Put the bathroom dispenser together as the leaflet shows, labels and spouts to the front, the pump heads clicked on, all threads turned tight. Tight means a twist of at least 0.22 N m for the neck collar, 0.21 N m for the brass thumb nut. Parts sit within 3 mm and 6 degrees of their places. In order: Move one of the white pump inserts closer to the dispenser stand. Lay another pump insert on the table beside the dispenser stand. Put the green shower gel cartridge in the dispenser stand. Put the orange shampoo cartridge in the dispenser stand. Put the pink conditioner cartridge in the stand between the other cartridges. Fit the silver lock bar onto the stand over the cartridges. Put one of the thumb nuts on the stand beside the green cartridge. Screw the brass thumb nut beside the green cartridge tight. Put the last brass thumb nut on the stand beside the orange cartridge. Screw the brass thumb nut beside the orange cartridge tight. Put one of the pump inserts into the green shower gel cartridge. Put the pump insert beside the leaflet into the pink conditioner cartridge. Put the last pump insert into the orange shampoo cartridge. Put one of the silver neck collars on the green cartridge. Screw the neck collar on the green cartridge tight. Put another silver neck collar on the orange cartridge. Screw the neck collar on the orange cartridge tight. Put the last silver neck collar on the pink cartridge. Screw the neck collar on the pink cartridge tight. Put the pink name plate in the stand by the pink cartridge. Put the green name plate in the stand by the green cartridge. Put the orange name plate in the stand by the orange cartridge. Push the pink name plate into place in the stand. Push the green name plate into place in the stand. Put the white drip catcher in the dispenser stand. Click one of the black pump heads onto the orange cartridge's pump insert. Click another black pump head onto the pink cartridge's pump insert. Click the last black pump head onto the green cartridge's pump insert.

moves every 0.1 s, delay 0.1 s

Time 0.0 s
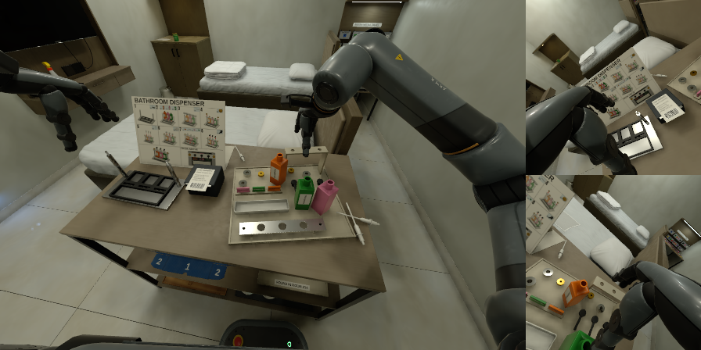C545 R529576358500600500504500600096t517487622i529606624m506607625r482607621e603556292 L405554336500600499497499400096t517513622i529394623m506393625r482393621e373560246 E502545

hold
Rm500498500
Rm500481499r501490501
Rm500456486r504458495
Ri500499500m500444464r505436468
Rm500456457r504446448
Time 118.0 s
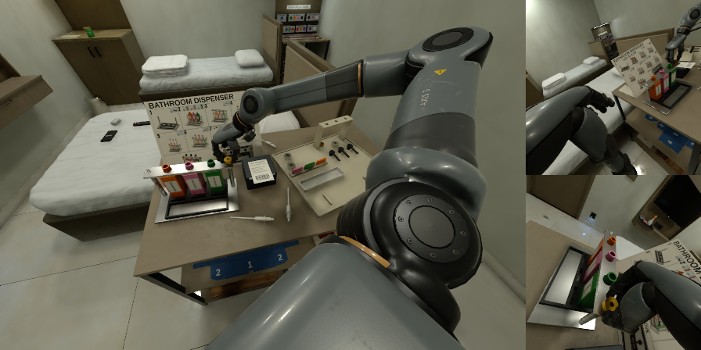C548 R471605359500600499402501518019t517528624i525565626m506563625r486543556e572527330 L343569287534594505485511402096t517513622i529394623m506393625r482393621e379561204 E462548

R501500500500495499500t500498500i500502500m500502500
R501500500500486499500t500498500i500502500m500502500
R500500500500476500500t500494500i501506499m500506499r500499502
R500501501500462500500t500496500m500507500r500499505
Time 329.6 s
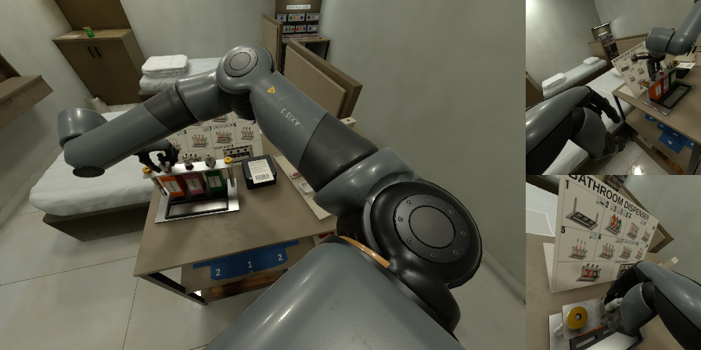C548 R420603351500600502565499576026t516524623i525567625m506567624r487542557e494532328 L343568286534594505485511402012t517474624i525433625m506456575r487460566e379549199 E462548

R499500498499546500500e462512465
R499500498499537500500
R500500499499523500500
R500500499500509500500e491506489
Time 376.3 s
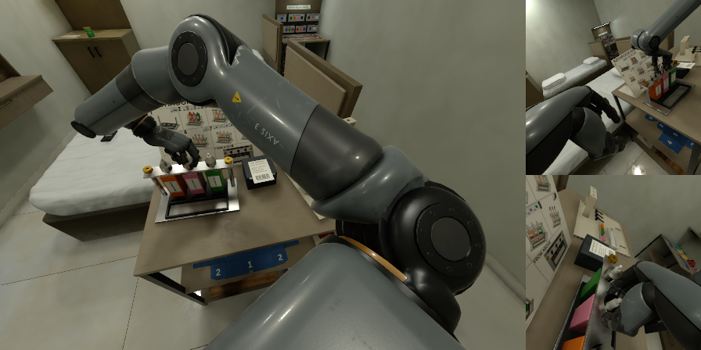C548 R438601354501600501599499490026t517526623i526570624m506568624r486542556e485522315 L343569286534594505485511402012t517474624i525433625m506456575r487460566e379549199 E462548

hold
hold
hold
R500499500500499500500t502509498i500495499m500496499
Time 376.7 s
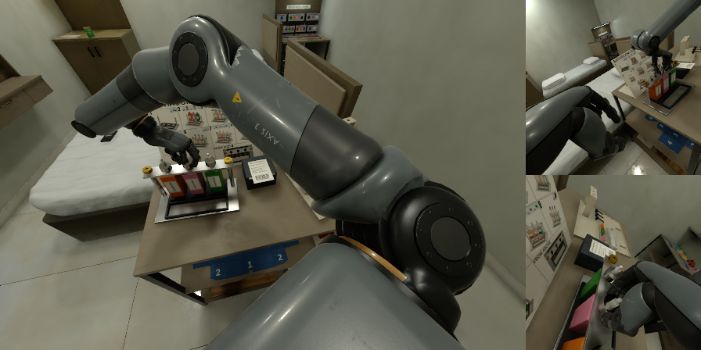C548 R438602354501600501599499490026t517526623i526570624m506568624r486542556e484522314 L343569286534594505485511402012t517474624i525433625m506456575r487460566e379549198 E462548

R500499500500498500500t500501500i500499500m500499500
R500499500500497500500t500499500i500501500m500501500e498497496
R500500500500495500500t500498500i500502500m500502500
R501500499500486500500t500498500i500502500m500502500
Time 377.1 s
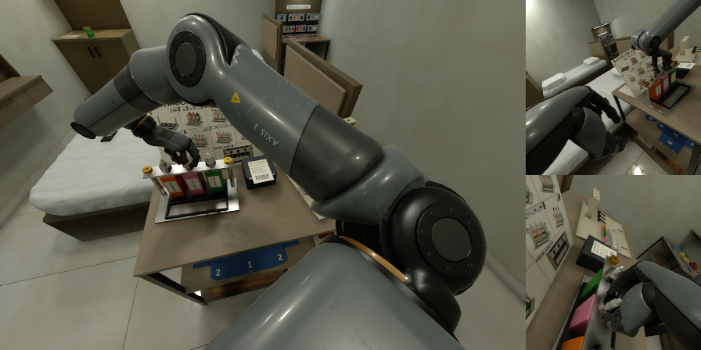C548 R438601354501600501600499494030t517524623i526571625m506569625r486542556e484522314 L343569286534594505485511402012t517474624i525433625m506456575r487460566e379549198 E462548

R500500499500476500500t500498500i500503500m500503500
R500499500500462500500t500497500i500503500m500504500
R501499500500451500500m500502500e517465491
R502500499500447500500
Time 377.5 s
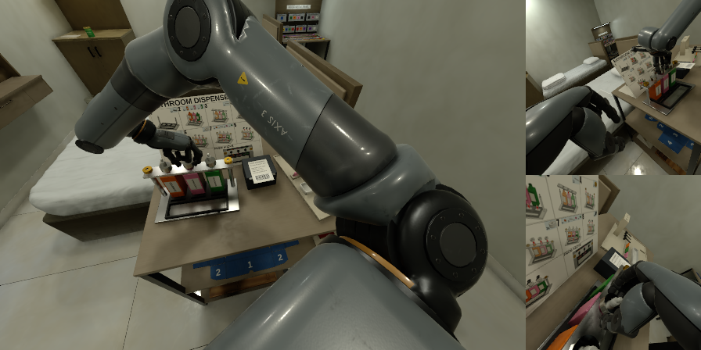C548 R438602354501600501592499539036t517521623i526575625m506573625r486542556e487515312 L343569286534594505485511402012t517474624i525433625m506456575r487460566e379549198 E462548

R502500499500446500500i500499500e535471508
R501500500500446501500t500499500m500501500r500499503e549485529
R501500500500446501500r500499505e558499540
R502501500499446501500r500499505e562510540
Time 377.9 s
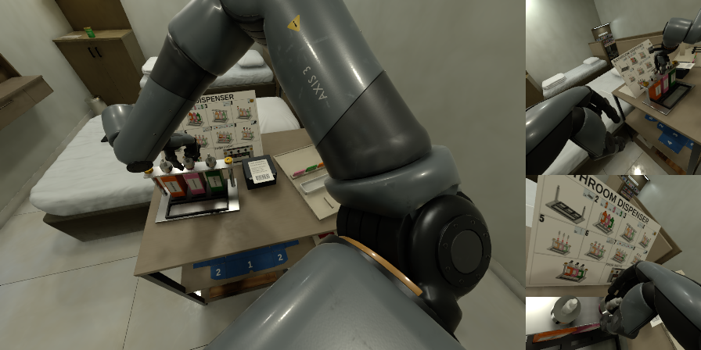C548 R438602354501600501533499594037t517520623i526574625m506573625r487542558e502503317 L343569286534594506485511402012t517474624i525433625m506456575r487460566e379549199 E462548

R502500501499446501500r500499505e563518537
R501500501500446501500t500499500r500499504e562524531
R502500501500447501500r500499504
R502500502500449501500i500501500r500500503
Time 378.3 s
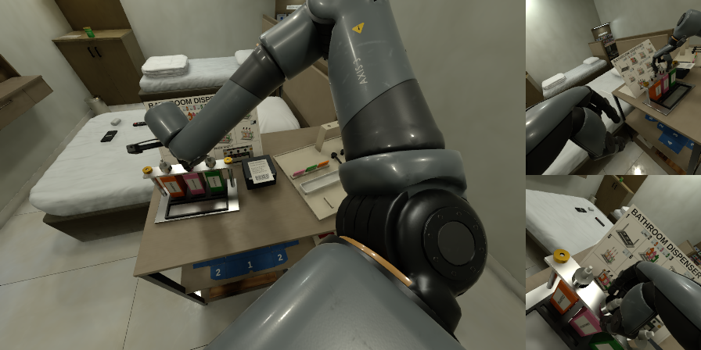C548 R438602353501600500452501588038t517520623i526574625m506574625r487540564e528509332 L343569286534594505485511402012t517474624i525433625m506456575r487460566e379549198 E462548

R502500503499452500500r500500502
R501501503499460500500
R500501502499469501500
R500500502500474501500
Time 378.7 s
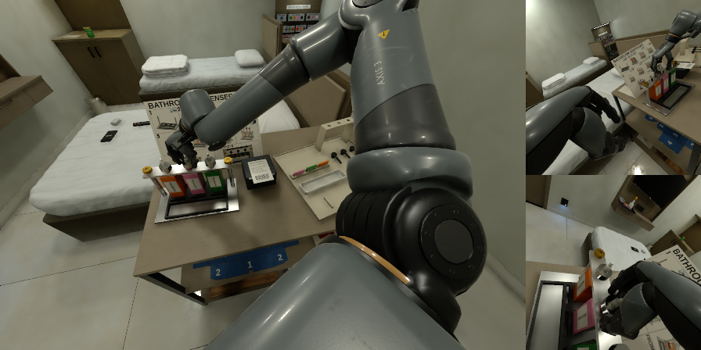C548 R439602353502600499408502539039t517519623i526575625m506574625r487540566e541512334 L343568286534594505485511402012t517474624i525433625m506456575r487460566e378549198 E462548

R500499502500475500500e502508505
R500500501500474500500e509527514
R501501501500471500500e509540518
R501501502500468499500r500500501e506543516
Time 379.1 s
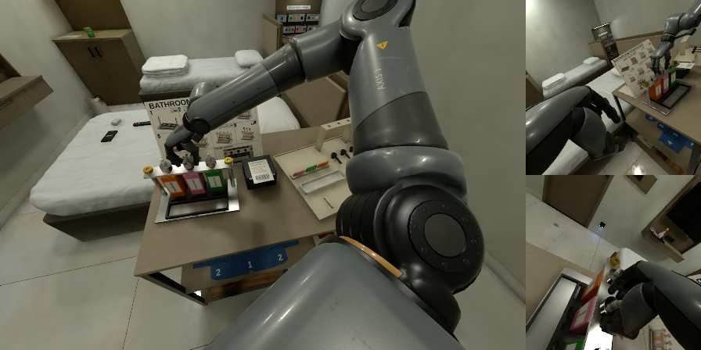C548 R439602353501600499400501500039t517519623i526575625m506574625r487540566e542517336 L343569286534594506485511402012t517474624i525433625m506456575r487460566e379549199 E462548

R501500501500466499500e498543514
R500499500500458500500
R499499501500450500500
R498499500500446500500
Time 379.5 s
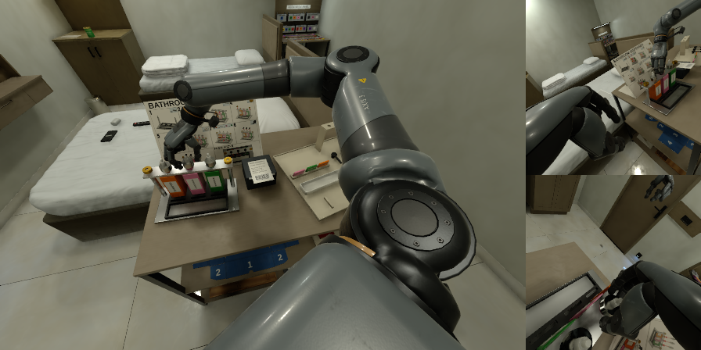C548 R439602354502600500417502445039t517519623i526575625m506574625r487540567e541535342 L343568286534594505485511402012t517474624i525433625m506456575r487460566e378549198 E462548

R498500500500445500500
R498500500500444500500e440513491
R499500500500444499500e438504483
R498499499501445499500
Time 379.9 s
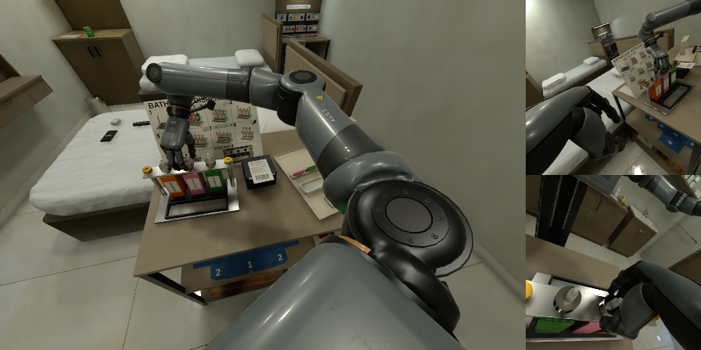C548 R439602354501600499485499401039t517519623i526575625m506574625r487540567e519544342 L343569286534594505485511402012t517474624i525433625m506456575r487460566e379549198 E462548

R498499499502446499500e449501476
R499499499502448499500e458492476
R499499500502451499500e466479475
R499498501502457500500e477476480
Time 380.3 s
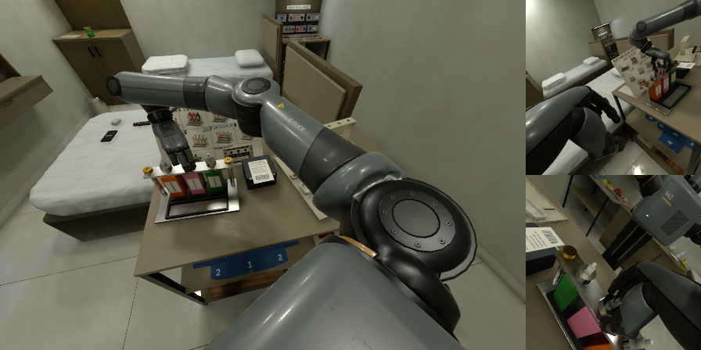C548 R438603353501600499561498421039t517519623i526575625m506574625r487540567e498545333 L343569286534594505485511402012t517474624i525433625m506456575r487460566e379549198 E462548

R499497501502463500500
R500498500501476499500
R500499501501490499500
R500500501501498500500
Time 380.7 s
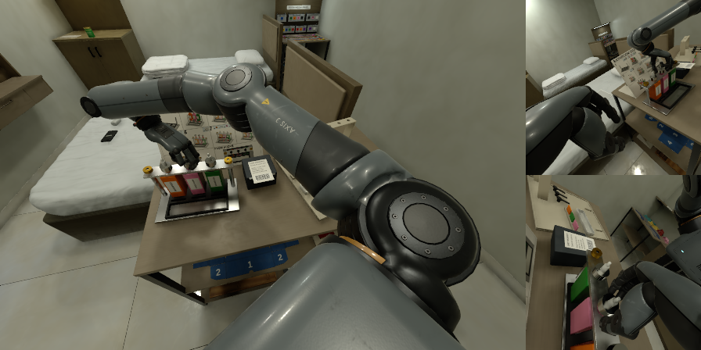C548 R438601354502600500590498456039t517519623i526575625m506574625r487540567e492538328 L343569286534594505485511402012t517474624i525433625m506456575r487460566e379549199 E462548

hold
Ri500499500m500499500
Rt500504500i500495500m500495500
R501500501501502500500
Rt500504500i500495500m500495500
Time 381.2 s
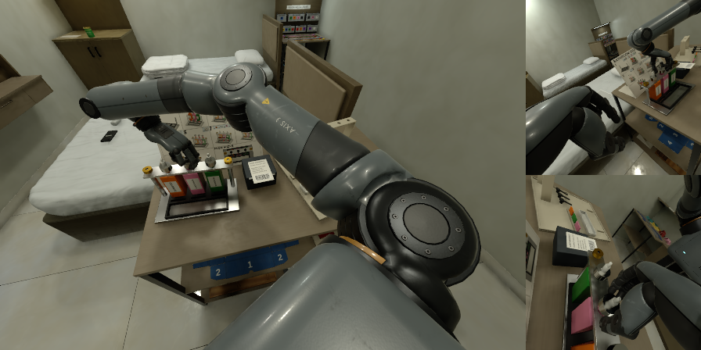C548 R438602354502600501590499456037t517520623i526574625m506573625r487540567e492538328 L343569286534594505485511402012t517474624i525433625m506456575r487460566e379549199 E462548

R501500500500502501500t500503500i500501500m500495500
R500500500500502501500t500503500m500495500
R500500500500503500500t500501500i500498500m500499500
R500500500500510500500t501507499i499494499m500497498r500500498e497500499
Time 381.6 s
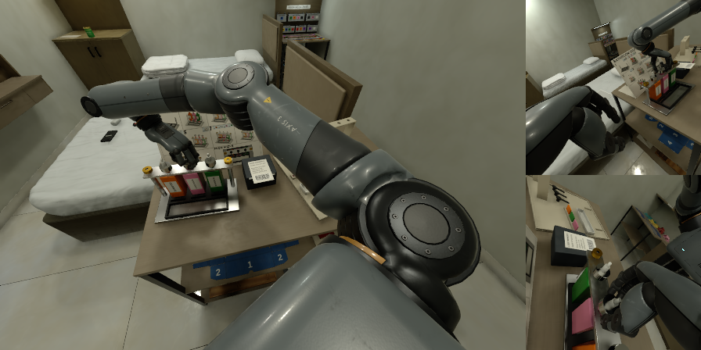C548 R438602354501600501588500453030t517523623i526572625m506568625r487540567e493538328 L343569286534594505485511402012t517474624i525433625m506456575r487460566e379549198 E462548

R500500501500520500500t501511498i499492499m500495498r500500497
R501500501500534500500t501510498i500494499m500495498
R501501501500546500500t501511498m500495498r500500497e513500510
R501500501500553501500t502512497i500494498m500494498r500500497
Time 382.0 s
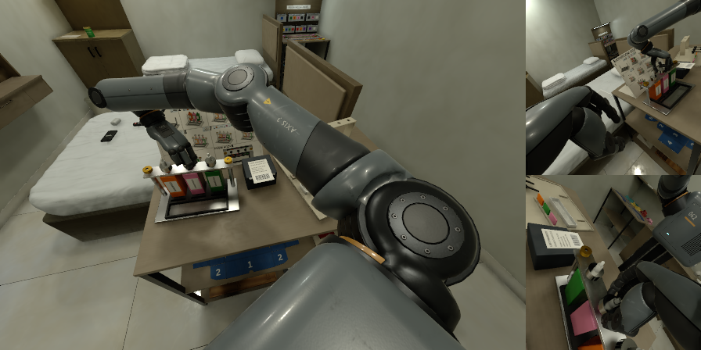C548 R438602354502600502570500428028t516524623i526570625m506567624r487540564e493539329 L343569286534594505485511402012t517474624i525433625m506456575r487460566e379549199 E462548

R502500501500555501500t503514496i499493498
R502501501499555501500t503516496i499492498m500493497r500500497e552495525
R502500501499555501500r500500497e561502524
R502499500500555501500
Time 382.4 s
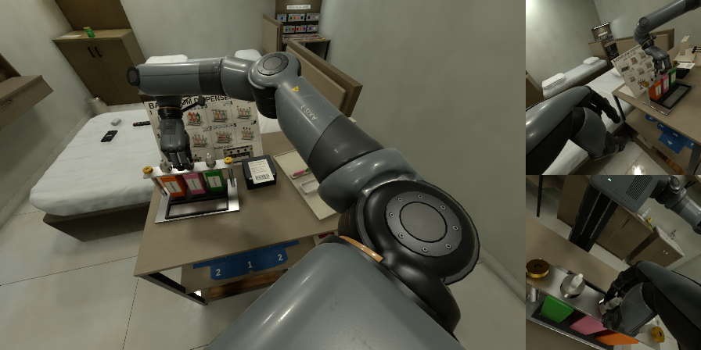C548 R438602354502600501496501400027t516525623i526570624m506567624r487540561e510536337 L343569286534594505485511402012t517474624i525433625m506456575r487460566e379549198 E462548

R502499500500555501500r500501497
R502500499500554501500e549475499
R501500499500553501500
R501500499500547501500e528466488
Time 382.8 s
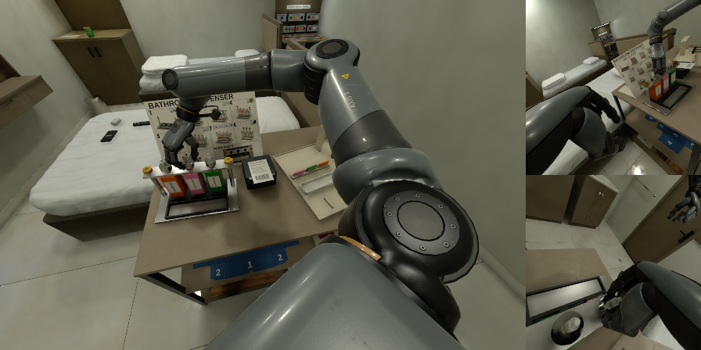C548 R439603354503600500423502436027t516525623i526570624m506567624r487541558e533530341 L343569286534594505485511402012t517474624i525433625m506456575r487460566e378549198 E462548

R501500498500539502500i499491498r500501499
R500500498501535501500
R499500497500529501500e485455476
R500500497500519501500
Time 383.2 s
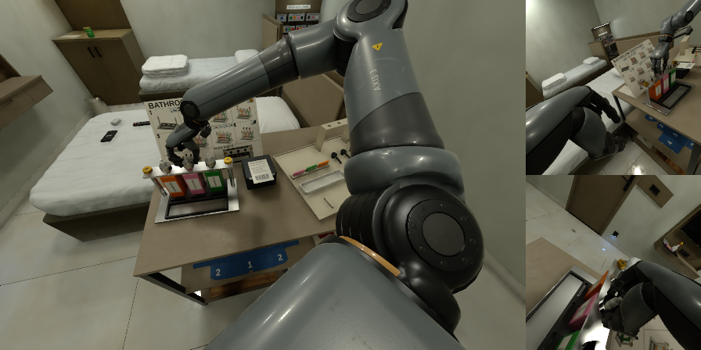C548 R439603354502600500400502494027t516525623i526570624m506567624r487542557e539515335 L343569286534594505485511402012t517474624i525433625m506456575r487460566e378549198 E462548

R500500498501512500500
R500500499501510500500
R501499501500510500500e484482484
R501499500500509500500e500496497
